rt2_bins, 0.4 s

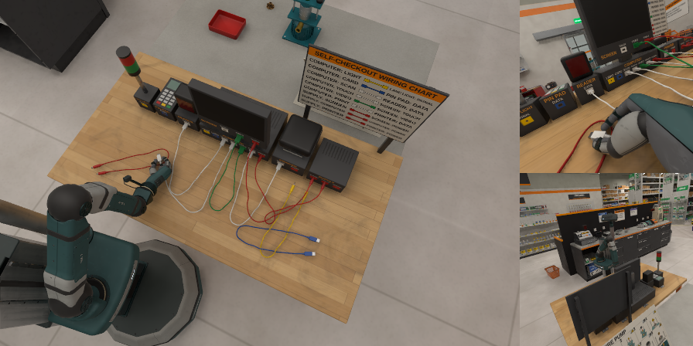R 57 546 861, -53 70 -48, 80 60 0, 7, tips 16 32 125, 16 64 126, 7 44 74. Base. Camera 600 177 2088, -10 33 -94, 96 29 0

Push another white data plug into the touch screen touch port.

0 128 128 128 128 128 128 255 128 131 127 129 123 127 128 128 128 128 128 128
